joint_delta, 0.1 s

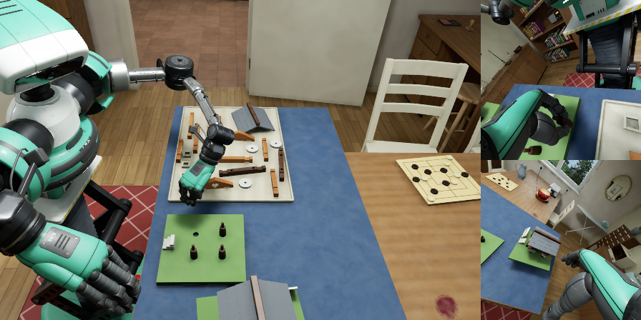R joints -2 86 54 105 90 -100 12, 378 -461 400, 0 0 -100, 100 0 0, 96, tips 15 -12 123, 21 106 124, 4 106 125, -13 107 122, -28 104 102. L joints 88 38 -93 97 119 -71 -74, 392 36 86, -1 1 -100, 59 81 0, 10, tips 15 -33 124, 24 -58 126, 6 -58 125, -10 -43 56, -22 -42 51. Torso joints 288. Base. Camera 621 -741 915, -8 76 -64, 99 13 3

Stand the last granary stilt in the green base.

R502502502498502498500500 L496388500405496517513490t503482494i498511496m500508497r500500500l500500500 T498 B500500500
